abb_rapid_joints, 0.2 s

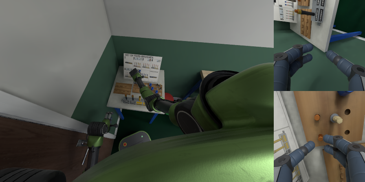R joints 0 25 60 -27 -54 -135, 672 -259 65, 0 0 -100, -82 57 0, 16, tips 0 -18 146, 12 16 147, -12 16 147. L joints -25 -31 137 0 -98 -1, 350 93 194, 67 -33 -66, -60 29 -75, 26, tips 0 22 145, 12 -21 147, -12 -21 147. Torso joints 785. Base. Head -22 60. Camera 95 -26 924, 46 -19 -87, -38 -92 0
T_ROB_R: MoveAbsJ [-0.3,25.3,60.0,-27.2,-54.0,-134.9], vmax, fine, tool0;
T_ROB_R: g_MoveTo 16.3;
T_ROB_R: Set_thumb [0.0,-17.5,146.0];
T_ROB_R: Set_index [11.5,15.8,146.7];
T_ROB_R: Set_middle [-11.5,16.0,147.2];
T_ROB_L: MoveAbsJ [-25.3,-31.3,137.3,0.1,-97.5,-0.5], vmax, fine, tool0;
T_ROB_L: g_MoveTo 25.7;
T_ROB_L: Set_thumb [0.0,22.0,145.2];
T_ROB_L: Set_index [11.5,-20.8,146.6];
T_ROB_L: Set_middle [-11.5,-20.8,146.6];
Set_torso [785.2];
Set_base [0.0,0.0,0.0];
Set_head [-22.5,59.8];

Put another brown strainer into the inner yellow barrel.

T_ROB_R: MoveAbsJ [-0.3,25.9,57.0,-28.1,-51.8,-133.3], vmax, fine, tool0;
T_ROB_R: Set_thumb [0.0,-17.6,146.0];
T_ROB_R: Set_index [11.5,15.7,146.8];
T_ROB_R: Set_middle [-11.5,15.8,147.2];
T_ROB_L: g_MoveTo 26.0;
T_ROB_L: Set_thumb [0.0,22.3,145.3];
T_ROB_L: Set_index [11.5,-20.8,147.0];
T_ROB_L: Set_middle [-11.5,-20.8,147.0];
Set_base [0.1,0.0,0.0];
Set_head [-22.3,59.7];
